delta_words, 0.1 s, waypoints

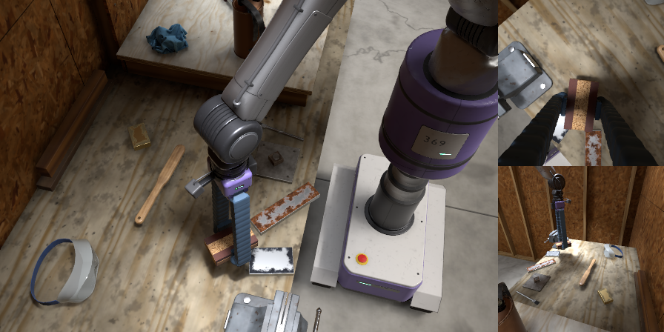R -43 1021 492, -2 100 0, -49 -1 87, 60. Camera 1139, 0 83 56, 100 0 0

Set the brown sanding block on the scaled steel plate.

R right 16 down 1 near 2 cw 5 tipright 1 close 13
